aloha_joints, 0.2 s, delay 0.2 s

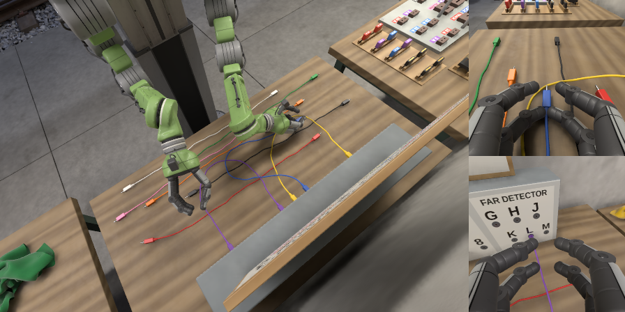R joints -2 -40 79 79 141 71 -90, 601 -253 159, 83 -26 -50, -30 -95 0, 20, tips 18 -18 146, 18 18 146, -18 17 146, -18 -18 147. L joints -27 -2 49 49 64 142 -51, 511 209 30, 11 86 -50, 99 -13 0, 20, tips 18 18 147, 18 -18 147, -18 -9 145, -18 9 145. Torso joints 679. Base. Camera 796 -205 710, -40 19 -90, 59 80 -10
[-0.469, -0.029, 0.853, 0.861, 1.119, 2.486, -0.898, 0.16, 0.018, 0.018, 0.147, 0.018, -0.018, 0.147, -0.018, -0.009, 0.145, -0.018, 0.009, 0.145, -0.030, -0.701, 1.371, 1.379, 2.468, 1.232, -1.570, 0.16, 0.018, -0.018, 0.146, 0.018, 0.018, 0.146, -0.018, 0.017, 0.146, -0.018, -0.018, 0.147, 0.679, 0.000, 0.000, 0.000]

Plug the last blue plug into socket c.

[-0.467, -0.153, 1.048, 0.953, 1.057, 2.499, -1.104, 0.16, 0.018, 0.018, 0.147, 0.018, -0.017, 0.147, -0.018, 0.008, 0.136, -0.018, -0.008, 0.136, -0.031, -0.702, 1.371, 1.380, 2.467, 1.233, -1.570, 0.16, 0.018, -0.018, 0.146, 0.018, 0.018, 0.147, -0.018, 0.017, 0.146, -0.018, -0.017, 0.147, 0.678, 0.000, 0.000, 0.000]
